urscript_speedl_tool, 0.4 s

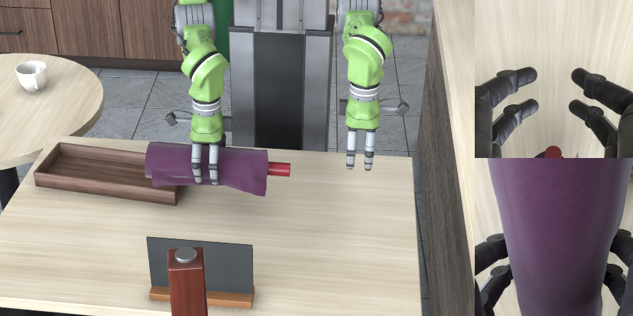R -81 974 1436, 0 100 -2, 14 2 99, 63, tips 18 -38 145, 18 42 146, -18 43 146, -18 -38 146. L 237 922 1395, 0 100 0, -15 0 -99, 32, tips 18 24 147, 18 -24 147, -18 -24 146, -18 24 147. Base. Camera 1069, -1 55 84, 100 2 0

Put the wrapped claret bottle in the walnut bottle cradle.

speedl(in_tool([0.233, 0.062, -0.007, -0.09, -0.02, 0.13]), a=5) # right
rq_move(157) # right
set_thumb([0.000, 0.000, 0.000]) # right
set_index([0.000, 0.000, 0.000]) # right
set_middle([0.000, 0.000, 0.000]) # right
set_ring([0.000, 0.000, 0.000]) # right
speedl(in_tool([-0.001, 0.000, 0.000, 0.00, 0.00, 0.00]), a=5) # left
rq_move(189) # left
set_thumb([0.000, 0.000, 0.000]) # left
set_index([0.000, 0.000, 0.000]) # left
set_middle([0.000, 0.000, 0.000]) # left
set_ring([0.000, 0.000, 0.000]) # left
set_base([0.000, 0.000, 0.000])
